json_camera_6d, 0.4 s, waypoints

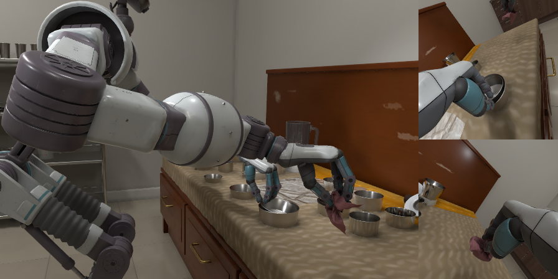R 298 131 823, 48 87 3, 85 -46 -26, 0, tips 19 39 152, 29 57 153, 6 58 153. L 182 194 1210, 11 99 8, -84 5 55, 5, tips 22 -44 153, 29 -68 154, 6 -69 154. Base. Camera 1012, 1 -99 -16
{"right": {"position": [0.298, 0.131, 0.823], "rotation": [0.216, -0.149, 0.965, 0.848, -0.462, -0.261], "gripper": 0.000, "thumb": [0.019, 0.039, 0.152], "index": [0.029, 0.057, 0.153], "middle": [0.006, 0.058, 0.153]}, "left": {"position": [0.182, 0.194, 1.210], "rotation": [-0.539, 0.125, -0.833, -0.835, 0.051, 0.548], "gripper": 0.005, "thumb": [0.022, -0.044, 0.153], "index": [0.029, -0.068, 0.154], "middle": [0.006, -0.069, 0.154]}, "base": [0.000, 0.000, 0.000]}

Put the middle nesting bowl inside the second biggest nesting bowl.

{"right": {"position": [0.298, 0.131, 0.823], "rotation": [0.216, -0.149, 0.965, 0.848, -0.462, -0.261], "gripper": 0.000, "thumb": [0.024, 0.065, 0.144], "index": [0.028, 0.042, 0.146], "middle": [0.007, 0.052, 0.149]}, "left": {"position": [0.182, 0.191, 1.210], "rotation": [-0.539, 0.125, -0.833, -0.835, 0.051, 0.548], "gripper": 0.013, "thumb": [0.022, -0.041, 0.153], "index": [0.029, -0.074, 0.154], "middle": [0.006, -0.074, 0.154]}, "base": [0.000, 0.000, 0.000]}
